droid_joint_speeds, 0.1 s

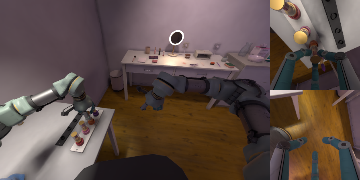R joints 84 41 -82 125 -149 108 -68, 488 -143 151, 40 7 -92, 43 -90 11, 49, tips 0 -33 146, 28 16 146, -28 17 146. L joints 75 40 -74 102 -147 121 94, 515 214 94, 8 4 -100, 23 97 6, 20, tips 0 18 144, 15 -9 144, -16 -8 145. Torso joints 321. Base. Camera 107 -12 587, 77 -10 -63, -13 -99 0

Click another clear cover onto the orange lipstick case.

[0.00, 0.00, 0.00, -0.01, 0.00, -0.01, -0.01, 0.65, 0.000, 0.000, 0.000, 0.000, 0.000, 0.000, 0.000, 0.000, 0.000, -0.02, 0.00, 0.00, -0.02, 0.00, -0.02, 0.00, 0.87, 0.000, 0.000, 0.000, 0.000, 0.000, 0.000, 0.000, 0.000, 0.000, -0.001, 0.000, 0.000, 0.00]
